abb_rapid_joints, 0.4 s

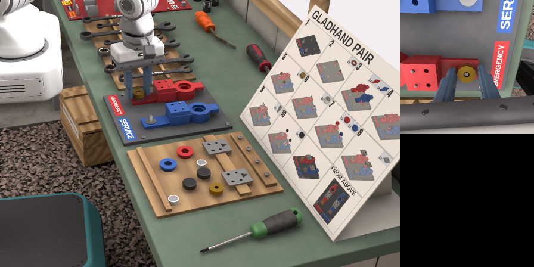R joints 40 19 135 0 26 -144, 340 -233 40, 0 0 -100, -97 -25 0, 32. Torso joints 500. Base. Camera 193 -1447 775, 20 80 -57, 98 -20 5
MoveAbsJ [39.7,18.7,134.8,0.1,26.3,-144.3], vmax, fine, tool0;
g_MoveTo 31.8;
Set_torso [500.2];
Set_base [0.0,0.0,0.0];

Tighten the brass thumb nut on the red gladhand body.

MoveAbsJ [40.0,18.7,134.8,0.8,26.3,-126.8], vmax, fine, tool0;
g_MoveTo 20.8;
Set_base [0.2,0.0,0.0];
